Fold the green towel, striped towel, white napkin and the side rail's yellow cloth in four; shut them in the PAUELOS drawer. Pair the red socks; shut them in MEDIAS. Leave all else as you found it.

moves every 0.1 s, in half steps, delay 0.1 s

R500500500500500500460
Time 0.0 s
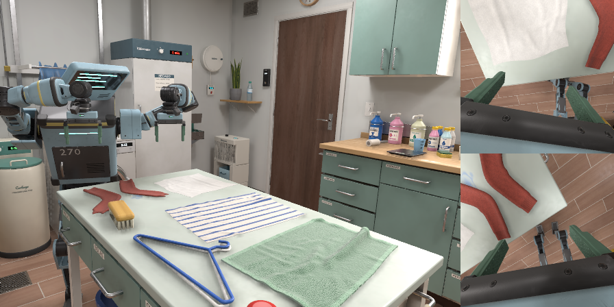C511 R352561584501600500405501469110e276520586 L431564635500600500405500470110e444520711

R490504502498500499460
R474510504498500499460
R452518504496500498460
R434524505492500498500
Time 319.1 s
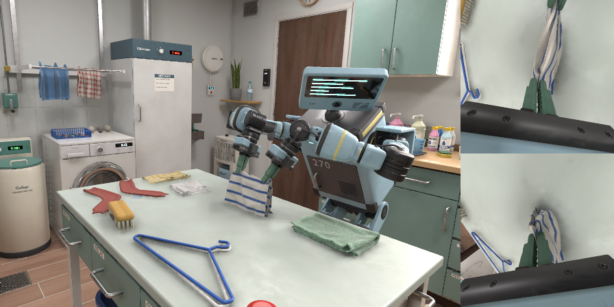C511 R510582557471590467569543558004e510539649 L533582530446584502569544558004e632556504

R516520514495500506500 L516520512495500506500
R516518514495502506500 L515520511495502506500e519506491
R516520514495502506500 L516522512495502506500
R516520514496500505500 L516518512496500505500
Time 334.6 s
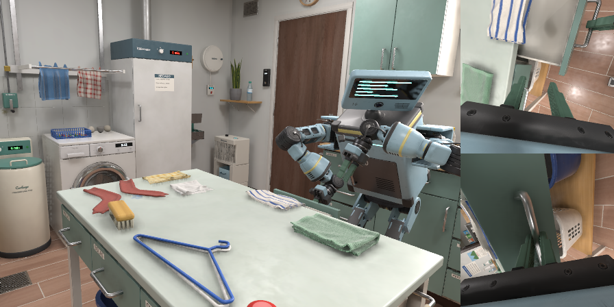C511 R593636604433550445538587531012e574559649 L612584560454588491570542558040e697555521

R500500500500500500518
hold
hold
hold
R500500500500500500506
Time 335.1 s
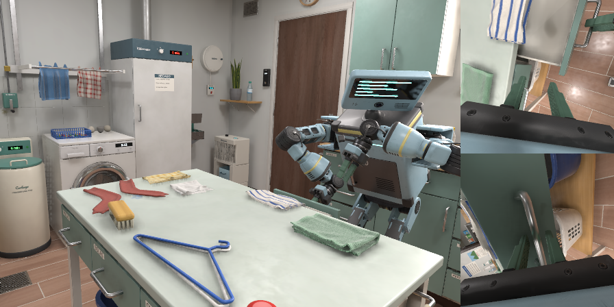C511 R593636604433550445538587532030e574559649 L612584560454588491570542558040e697555521

R505496504
R509492509500500500504e506492492
R516488512e508490488
R523484517500500500505 L500500500500500500505
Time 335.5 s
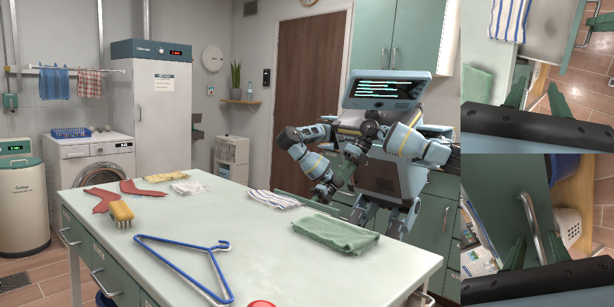C511 R595635605433550445538587531040e575558647 L612584560454588491570542558040e697555521

R518478517501500498500
R508474512504500495500 L498500499498500504500
R498464510509500491500 L496500500496500505500
R498452510510500487500 L492502503495500506500
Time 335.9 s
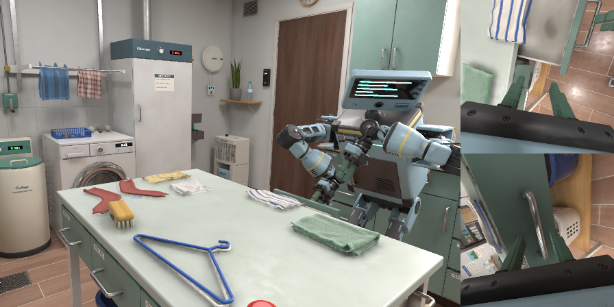C511 R598630608434553446541585533045e573553650 L611584559453588490569544558045e697555521

R497444512511500485500 L487502505494500508500
R498442510514500484510 L484504506492500507510
R495442506512500488500e487428547 L479506508491500509500
R488444501507500490500e493436548 L476508509491500511500
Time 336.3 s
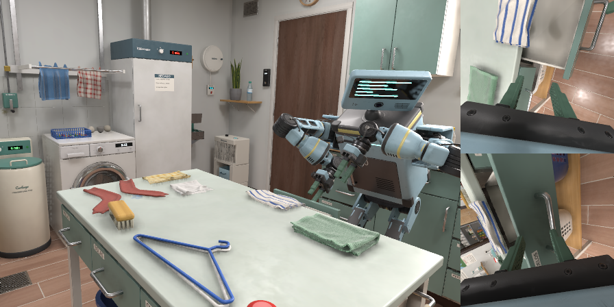C511 R597618611441564451549577541055e569538660 L608585561448584486567550555055e694556521

R477448494 L476510509492502512500
R463454490 L475512511492502512500
R454458485500500500500 L473512512492500512500
R450464484 L473516512493500510500
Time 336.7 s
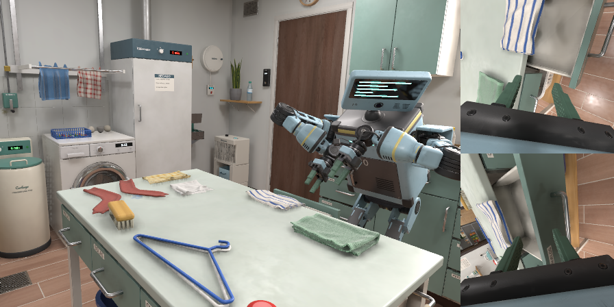C511 R592608609443567452552574542055e568530668 L604587562442579482563558552055e692558522

R448470483500498500500e486492555 L473516512493500510500
R448474483498498499505e484508554 L470516513491502511505
R445482481497498503500e487512542 L466518513489502515500
R439488479492498507500e489514534 L463520514489502519500
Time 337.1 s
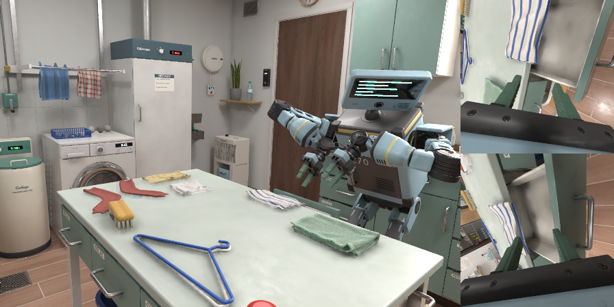C511 R581601606444567451551574543060e565528680 L597590565436573478558566548060e687561524

R438490476489500510500e491512524 L460520515488504521500
R440494477488500512500e492514516 L459520517488506521500
R442494478487498514500e493514515 L458520514485506522500
R442494478486498516500 L457522511485506524500
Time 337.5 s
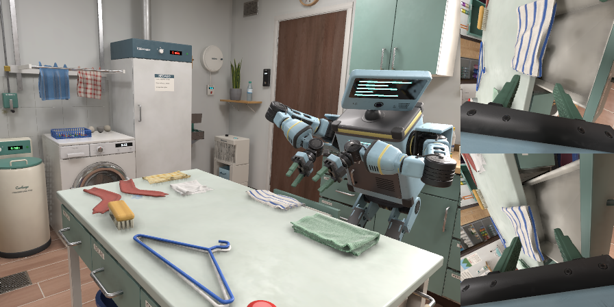C511 R567599600439558446545582537060e562531687 L588595568424559473547579539060e682568528

R446502475491498511500 L456526500489504519500
R452514476495500506500 L458530487495502511500
R460526473 L457534478
R465538471e497524479 L459534474499500502500
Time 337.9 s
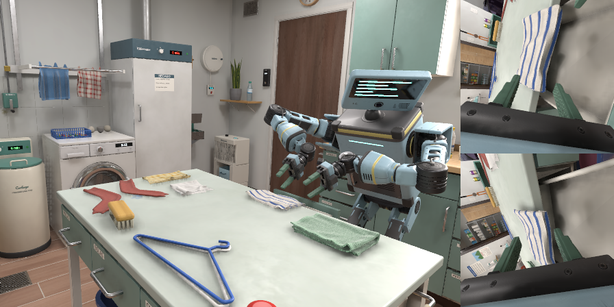C511 R555600595435550442538587532060e561536686 L578601567417548471539586532060e679574531

R463540470e498524475 L460534473
R461536469e498520479 L460532468
R467526472e500516480 L465526471
R475518478 L475520478
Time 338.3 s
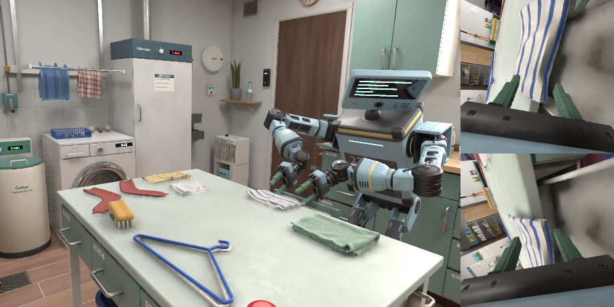C511 R547609588435550442539587532060e561541681 L569609561417548471538587532060e677577533

R484510486 L486510487
hold
hold
hold
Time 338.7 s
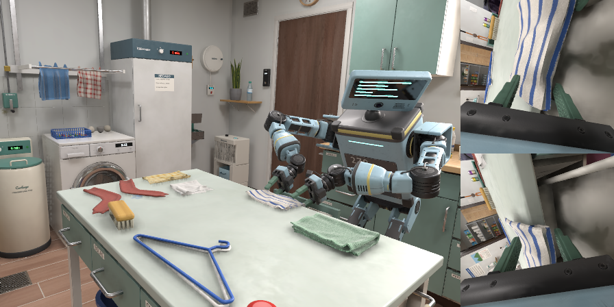C511 R544611586435550442538587532060e561542680 L567611559417547471538587532060e677577533

hold
L500500500
hold
L502498501
hold
L500500500
hold
R499500497 L498500499
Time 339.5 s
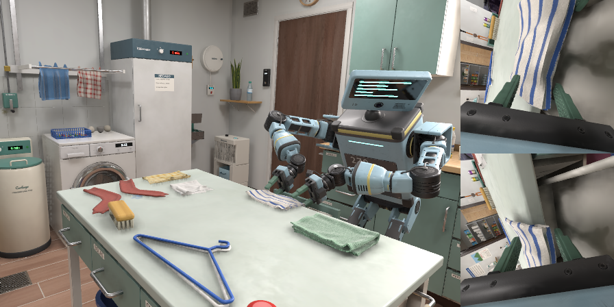C511 R544610586435550442538587532060e561542680 L567611559417547471538587532060e677577533

R495500496 L495500497e496490500
R493500492500498500495 L490498493500502500495e496488500
R491498491 L490498493
R494498495500500500491 L494498495500500500490
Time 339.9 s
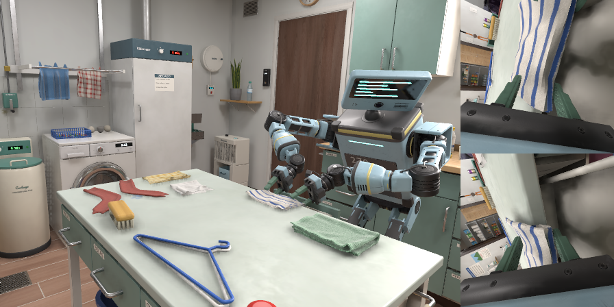C511 R543610585436550442538587532055e561542679 L565610558417547472539587532055e676576533

R498496499 L498496499
R500492500500500500490 L500492500500500500490
R502490501 L502490501
R502492501500500500490 L500488500500500500490
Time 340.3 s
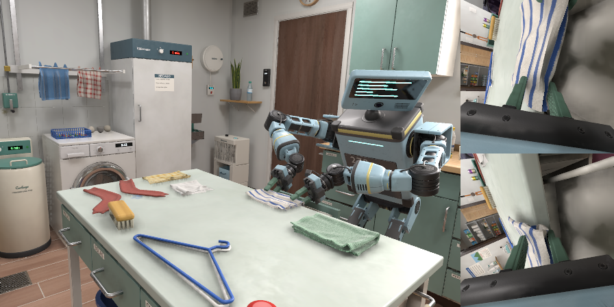C511 R543609585436550442538587532036e561542679 L565610558417548472539586532036e676575533

R501492503 L502490501
R503490503500500500490 L500484500499500502490
R504492502 L500488500
R502492501500500500492 L498486499499500502491
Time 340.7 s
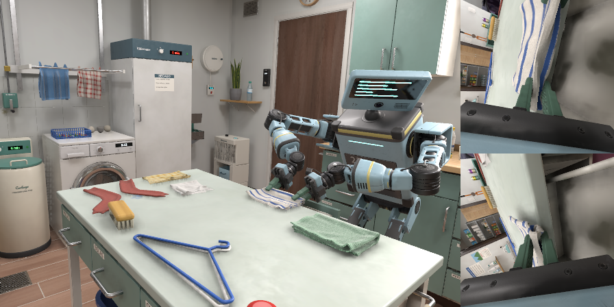C511 R543607585436550442538587532016e561540680 L566608558417548472539586532017e676574533

R501496503 L498490499
R501496503 L498492499499500502497
hold
hold
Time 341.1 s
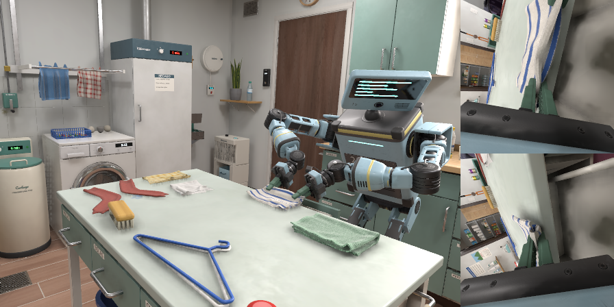C511 R544606585436550442538587532006e561540681 L566606558417548472539587532007e676574533

R500500500500500500495
hold
hold
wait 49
R501492503501500498500 L504494502501500498500
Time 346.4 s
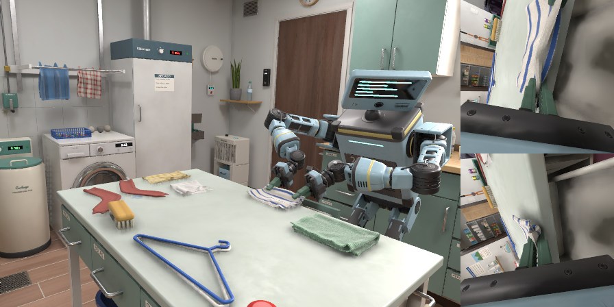C511 R544606585436550442538587532004e561540681 L566606558417548472539587532007e676574533

R500484504502500496500 L505486504502500496500
R500476504502502496500 L502476505503498495500
R502472505504502495500 L502470505503498495500
R500466504505500494500 L501466503505500494500
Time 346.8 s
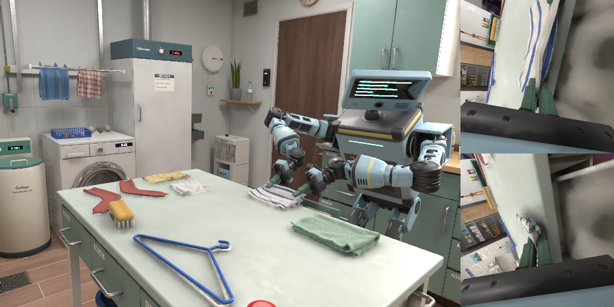C511 R544602586437552443541585533004e562536683 L566602559418550472541585533007e675570533

R501466503506500492500e501486516 L502466501505500494500
R500466500506500492500 L500466500506500492500
R497468501506500492500 L500468500506500492500
R498464499505500494500 L500466500506500492500e496468500
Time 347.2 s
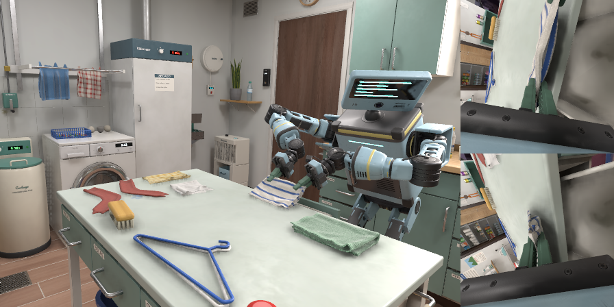C511 R544595587440558445545581537004e563532686 L567595559421556474545581537007e674565532

R500466500507500494500 L500466500505500494500e496468500
R501466498507500494500e504486506 L500466500505500494500e495472502
R500468500506500492500e500498509 L500470500506500492500e494476504
R501468503506500492500e501492507 L500466500508500493500e495474502
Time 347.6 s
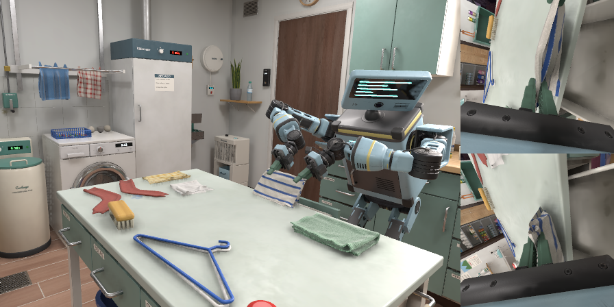C511 R544589586442563448548578540004e564528686 L567589559424560476549578540007e674560532

R503466503506500492500 L502468501508500493500
R504466502506502492500 L505466503506500492500
R506468505506502492500 L508468506505500494500
R509468509505500494500 L510468507505498494500
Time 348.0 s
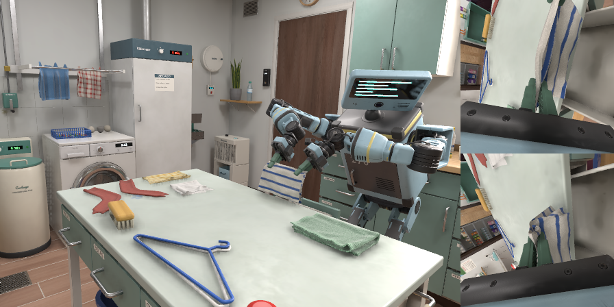C511 R545581587447569451554572544004e565524688 L567581560428566480554572544007e673554533

R511468509505500494500 L511468509505500494500
R514472513508500493500e503492508 L514470513506500492500
R517478515509500491500e498502508 L517476515507500490500
R522488519506500492500e497504512 L522488519506500492500
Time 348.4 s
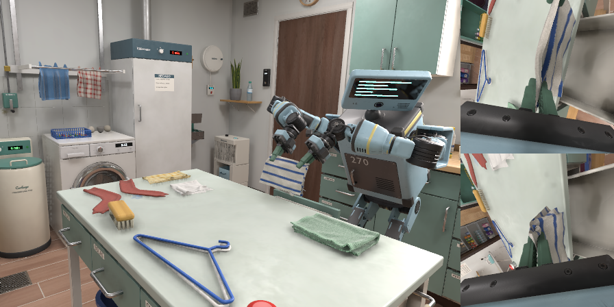C511 R547574589451574455557567547004e565523690 L570574562432571483557567547007e672549534

R526498521505500494500 L526500521504500495500
R528508521 L528508521503500497500
R528512521503500497500 L527512519502500496500
R522518519 L521516516
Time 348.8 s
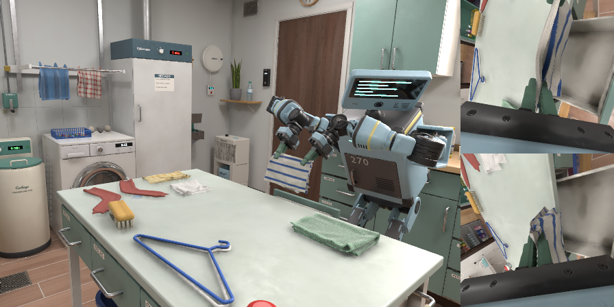C511 R552573593453577457560564549004e565523692 L575574566434574485560563549007e673549533

R516524514501500498500 L517524515501500498500
R507530508 L509530509500500500500
R502534501497500501500 L502534501498500504500
R498534499497500503500 L499534497498500504500e507514494
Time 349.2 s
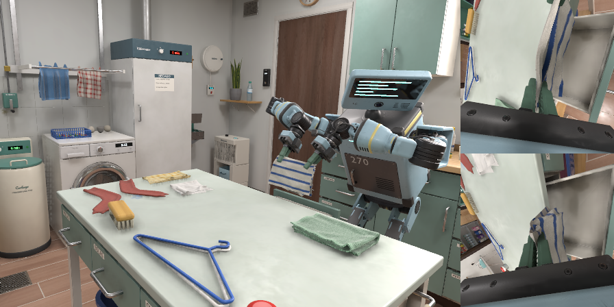C511 R556579596454578457560563549004e564525693 L578579569435574485560563549007e674553532

R498534499498500504500 L499534497497500503500
R498534499498500504500 L496534498497500503500
R498536499497500503500e496514494 L498536499497500503500
R498536499497500503500e497514492 L499536497497500503500
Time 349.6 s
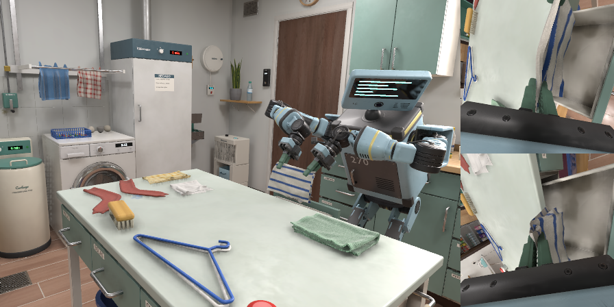C511 R555587596452576456558565548004e563529693 L578587569433572484559565548007e675556531

R497534497497500505500e494518493 L497534497497500505500
R494532495496500505500e494520493 L494532495497500507500
R492532494495500506500e494520493 L492532494495500506500
R491532491495500506500e494518493 L491530491493500506500
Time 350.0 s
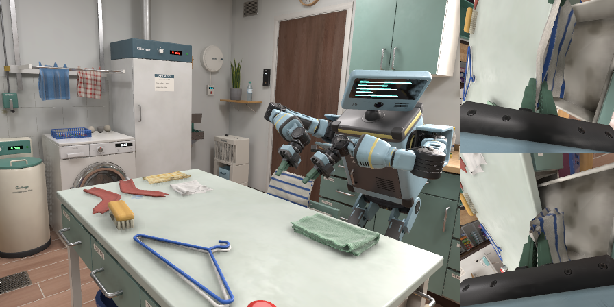C511 R554594595449572453556569546004e562533691 L577595568430569482556569546007e676561531

R489532491495500506500 L489530491495500506500
R485530489495500506500 L487530490495500506500
R485530489495500506500 L486530487495500506500
R485530489495500506500 L485530489494502508500
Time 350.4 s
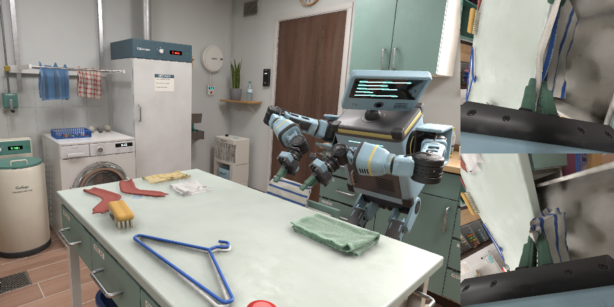C511 R552600593446569451553573543004e561537689 L575600566427565479553573544007e676565531

R486528487494500508500 L485528489494500508500
R488530488495500506500 L487530490495500506500
R489530491496500505500 L489530491496500505500
R489530491495500506500 L489532491496500505500
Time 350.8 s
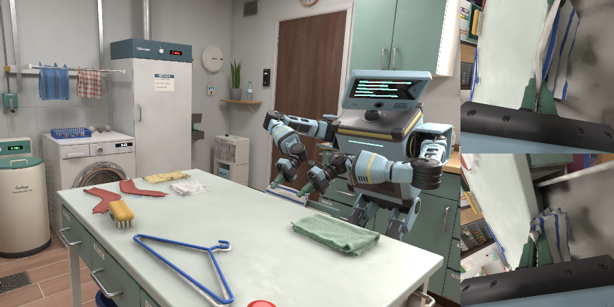C511 R549608590443563448549577540004e560544686 L572608563424560476549577540007e676571532

R489530491495500506500 L489528491495500506500
R493524492496500505500 L493524492496500505500
R494516495496500505500 L494516495496500505500
R496508498 L497508497
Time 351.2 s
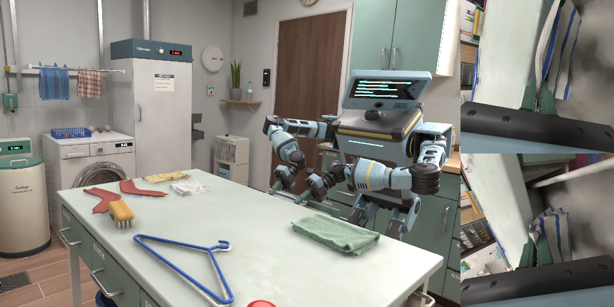C511 R547613589440560447546580538004e559548685 L570613562422557475546580538007e676574533

Re500496500
R500500500
L500500500
hold
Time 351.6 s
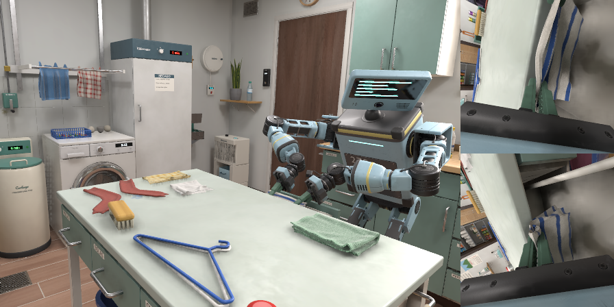C511 R547614588440559446545581537004e559548684 L569614561421556474545581537007e676575533

hold
hold
hold
hold
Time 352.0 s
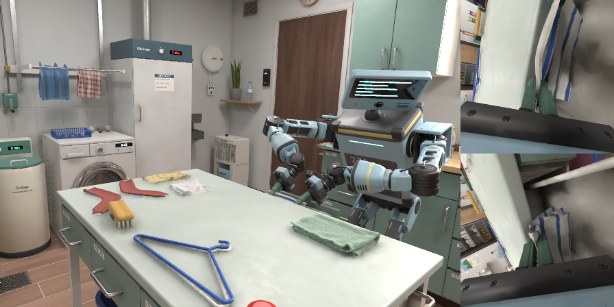C511 R547614588440559446545581537004e559548684 L569614561421556474545581537007e676575533

hold
hold
R500504500 L500504500503500499500
R501508503501498498500 L501508503
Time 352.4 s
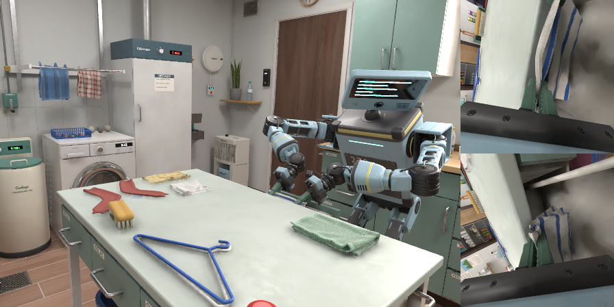C511 R547614588440559446545581537004e559549684 L569614561421556474545581537007e676575533

R504512506504498495500 L503512503503500497500e498496499
R506514507505500494500 L506512507504502495500
R507514508506500492500 L507512508506502492500
R509512509509500491500 L509512509509500489500
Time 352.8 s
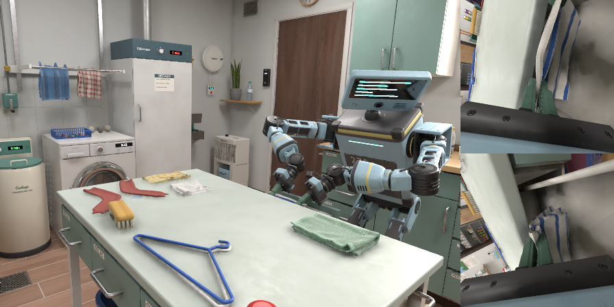C511 R547616590442562447547579539004e559549685 L570616562422558476547579539007e676575533

R513508510509500489500 L511510509509498489500
R515508511509500489500 L515508511509500489500
R514508513509500489500 L516508514509500489500
R514510513509500489500 L515510511508500488500
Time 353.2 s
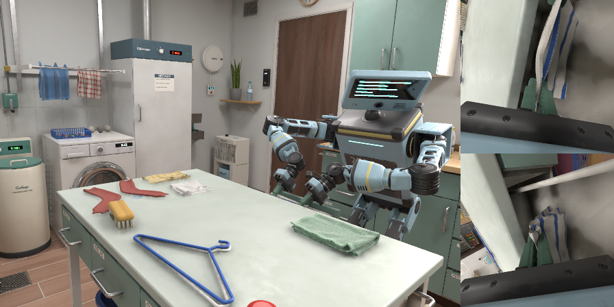C511 R550619592448570452554571545004e559547685 L573619565428567481554571545007e676574533

R515510511509500489500e502486496 L515510511508500488500
R515508511509500489500 L515510511509500489500
R515508511509500489500 L515510511509500489500
R514512513509500489500 L515510511509500489500
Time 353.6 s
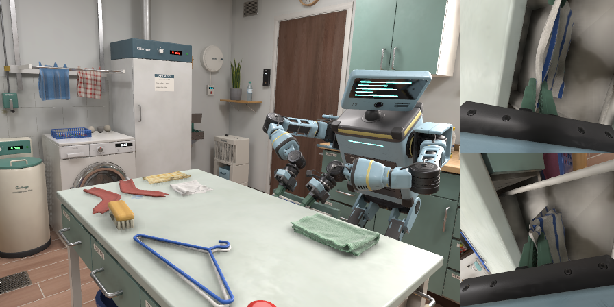C511 R553621594454577457559563550004e560545685 L576621568434574486560563550007e676574533

R512510512509500489500 L513508510509500489500
R514510513510500487500 L515510511509500489500
R514510513510500487500 L515510511508500488500
R512510512509500489500 L515510511508500488500
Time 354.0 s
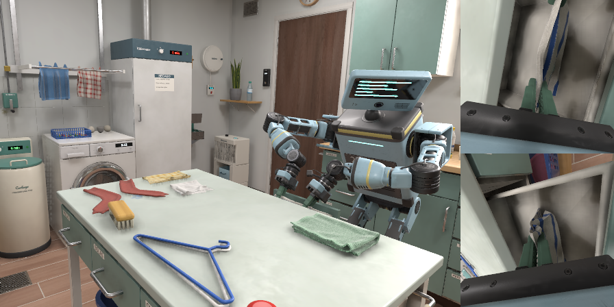C511 R556623597461584462564554554004e560544685 L579623570440580491564554554007e676573533

R512510512509500489500 L513510510509500489500
R513512510510500487500 L513512510510500487500
R513512510510500487500 L513512510510500487500
R513512510509500489500e502494492 L513512510509500489500e499504502
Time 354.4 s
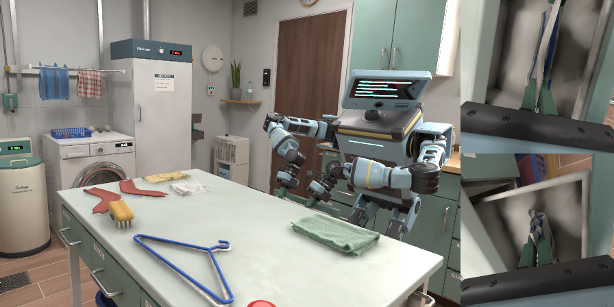C511 R559625599467589468568546557004e560544684 L581625572447585496568546557007e675574533

R511510509509500489500 L511512509509500489500e497496501
R509510509510500487500 L510510507509500489500
R508512506510500487500 L508510506510500487500
R508514506512500488500 L508512506510500487500
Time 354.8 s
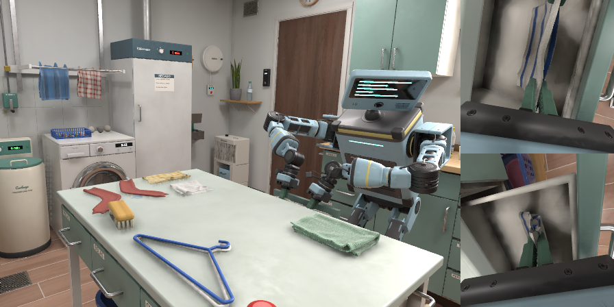C511 R561628601476594475572534560004e560544683 L584628574455589504572534560007e675574534

R506512505511500490500 L506514505509500489500
R506512505509500489500 L506512505508500488500
R505510504507500490500 L505510504507500490500
R504506502505500494500 L503508503505500494500
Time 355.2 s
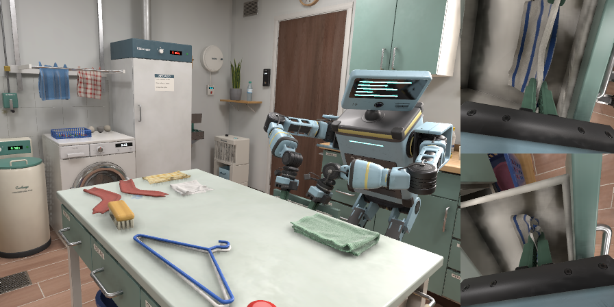C511 R563630603484597482574524562004e560545681 L585630576463592510575523562006e673575535

hold
R500500500501500498500
L500498500500500500490
hold
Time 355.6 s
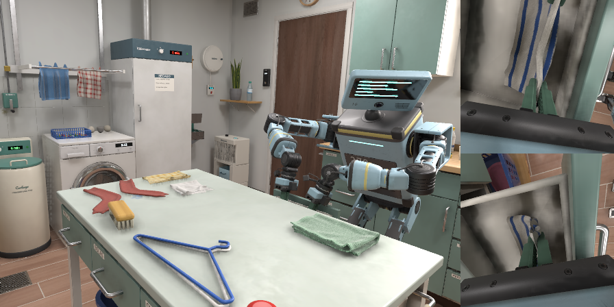C511 R563631603486598484575521563004e560545680 L586631576465593511575521563006e673575535

hold
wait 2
R502494501503500499500 L501496498501500498500
R502488501503500497500 L501488498503500495500
R500480500504502495500 L501480498505500494500
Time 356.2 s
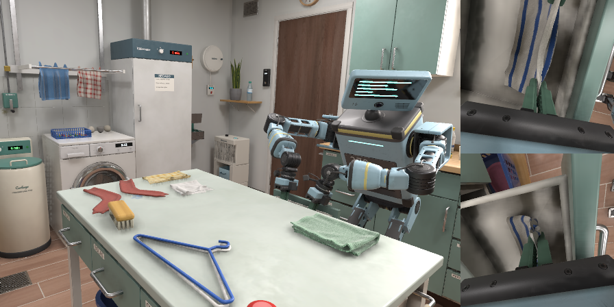C511 R563631603487598484575520563004e560545680 L586631576465593512575520563004e673575535

R499478502505502494500 L500476500505502494500
R500474500505500494500 L500474500505500494500
R500474500505500494500 L500474500505500494500
R500474500508500493500 L501474498506500492500
